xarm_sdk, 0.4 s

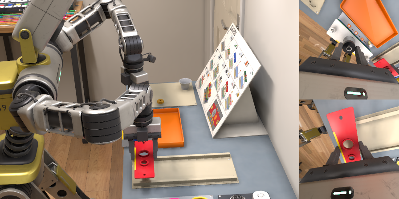R 355 -171 60, 0 0 -100, 100 -6 0, 57. L 349 95 108, 0 0 -100, 45 -90 0, 39. Base. Camera 306 -1413 912, 5 88 -47, 100 -8 -5
right.set_servo_cartesian([354.7, -170.7, 59.8, -180.0, 0.1, 86.5])
right.set_gripper_position(441)
left.set_servo_cartesian([349.3, 94.6, 108.4, -180.0, 0.2, 26.4])
left.set_gripper_position(300)
base.move(0.0, 0.0, 0.0)

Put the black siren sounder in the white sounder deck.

right.set_servo_cartesian([354.6, -170.7, 59.9, -180.0, 0.1, 86.5])
right.set_gripper_position(385)
left.set_servo_cartesian([349.1, 95.0, 100.5, -179.8, 0.2, 26.7])
left.set_gripper_position(253)
base.move(-0.1, 0.0, 0.0)
